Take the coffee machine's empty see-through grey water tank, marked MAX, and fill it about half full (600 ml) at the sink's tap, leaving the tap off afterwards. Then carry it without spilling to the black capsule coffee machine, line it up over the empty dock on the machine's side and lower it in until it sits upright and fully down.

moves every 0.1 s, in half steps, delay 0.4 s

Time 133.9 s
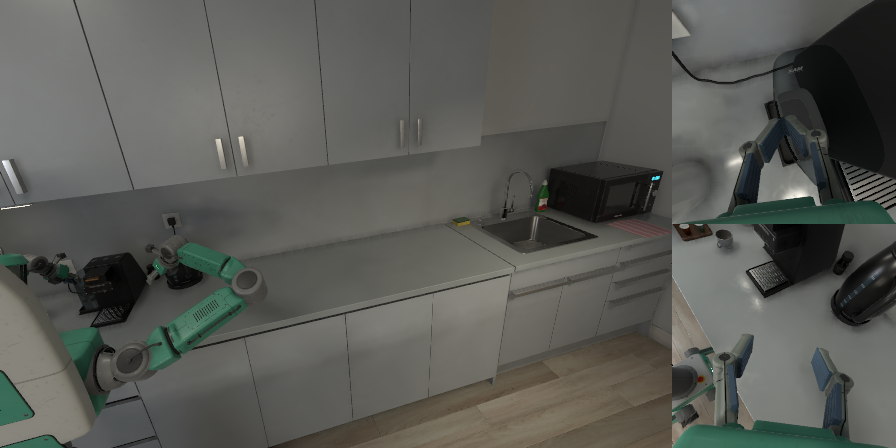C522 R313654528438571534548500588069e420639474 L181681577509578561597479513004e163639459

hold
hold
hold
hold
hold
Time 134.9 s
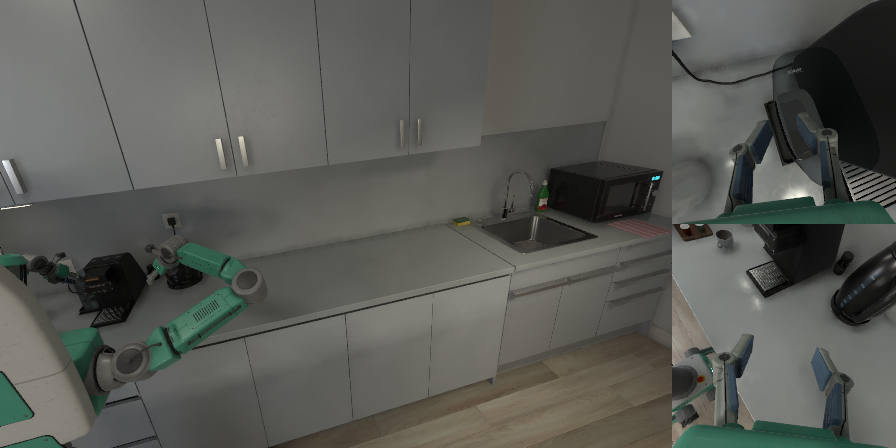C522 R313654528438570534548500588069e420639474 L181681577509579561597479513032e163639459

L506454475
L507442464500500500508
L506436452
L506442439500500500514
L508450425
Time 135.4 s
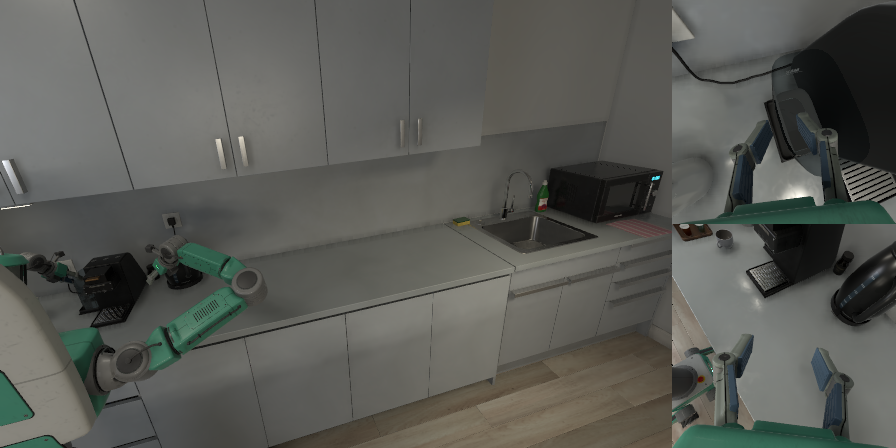C522 R313654528438570534548500588069e420639474 L182676574509579561597479513032e161636457

L510460411500500500515
L509464404
L509468401499500498514
L509470407
L507476424499500498505
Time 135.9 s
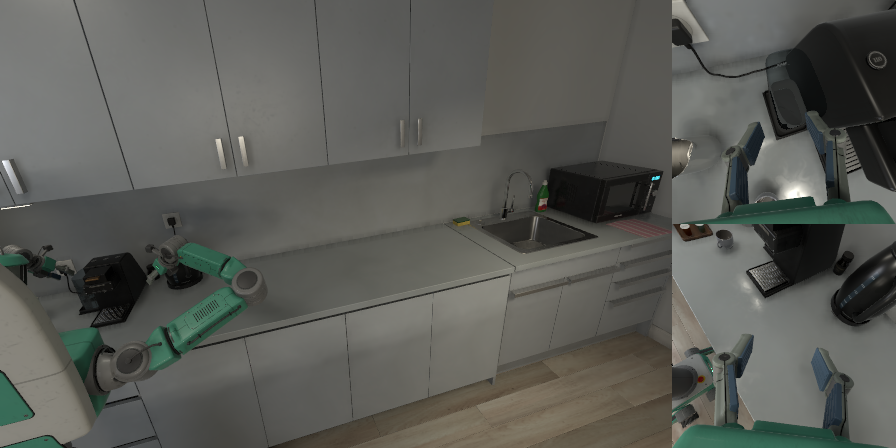C522 R313654528438570534548500588069e420639474 L184663558508578562597479513063e152625444

L504482446
L503490468
hold
hold
hold
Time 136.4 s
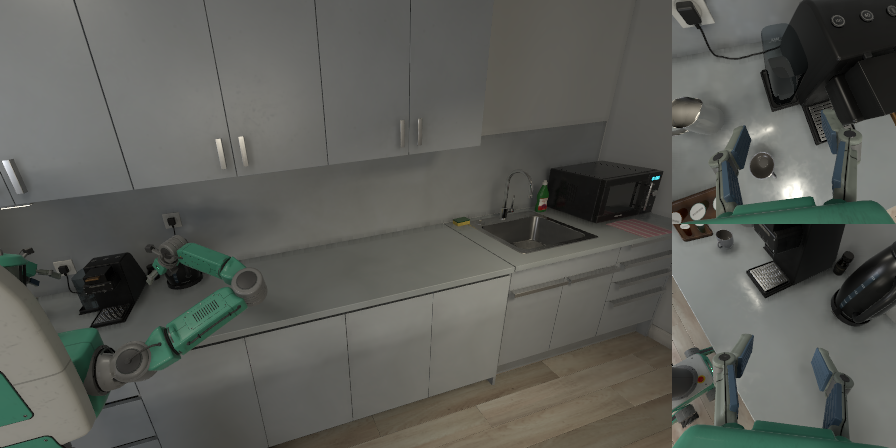C522 R313654528438570534548500588069e420639474 L187656538509578562597478513081e143619428

hold
hold
L497498500
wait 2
L499498496
hold
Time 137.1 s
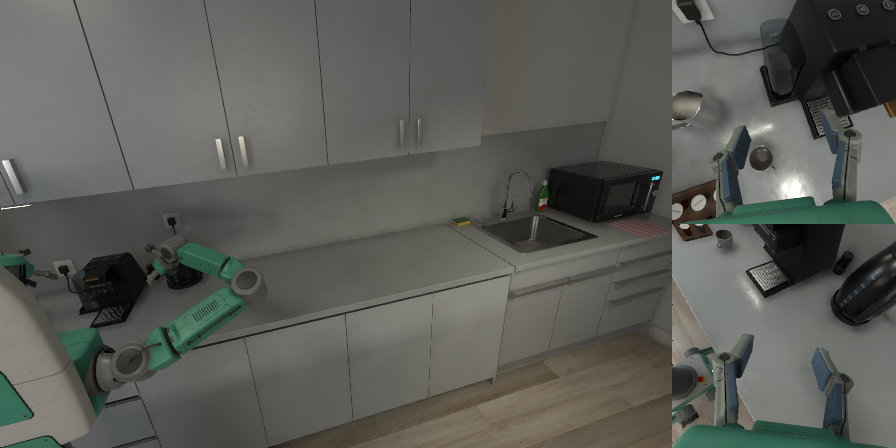C522 R313654528438570534548500588069e420639474 L187656537509578562597479513081e143618428

hold
hold
hold
hold
hold
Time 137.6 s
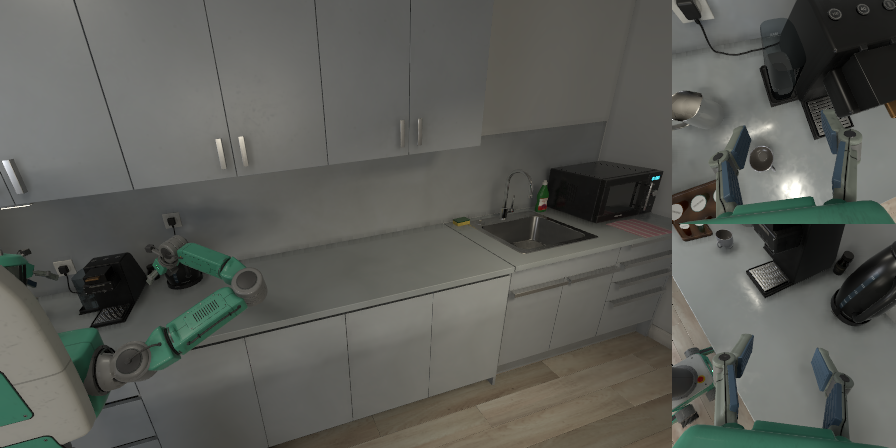C522 R313654528438570534548500588069e420639474 L187656537509578562597479513081e143618428

hold
hold
hold
hold
hold
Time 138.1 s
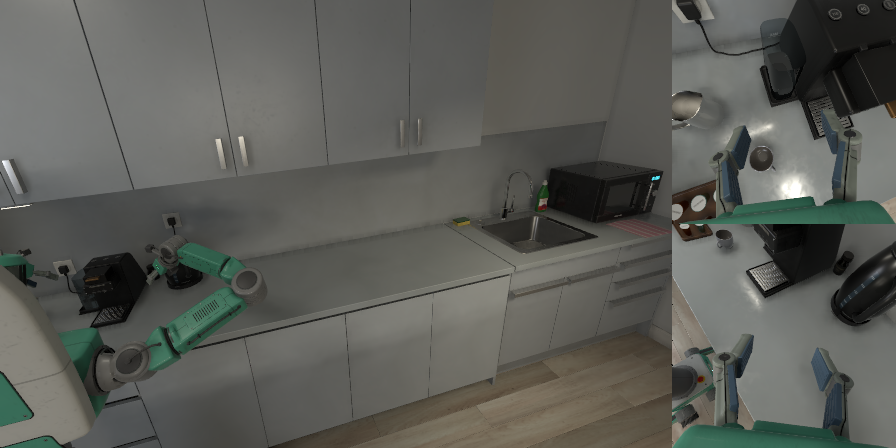C522 R313654528438570534548500588069e420639474 L187656537509578562597479513081e143618428

hold
hold
hold
hold
hold
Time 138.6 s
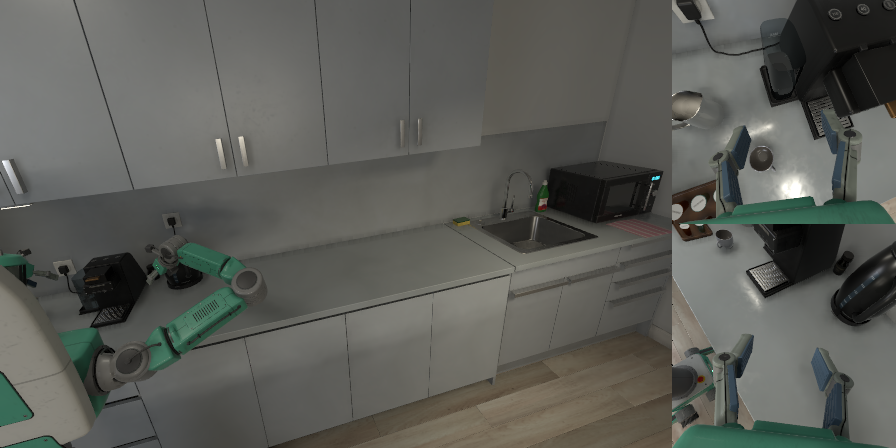C522 R313654528438570534548500588069e420639474 L187656537509578562597479513081e143618428

done
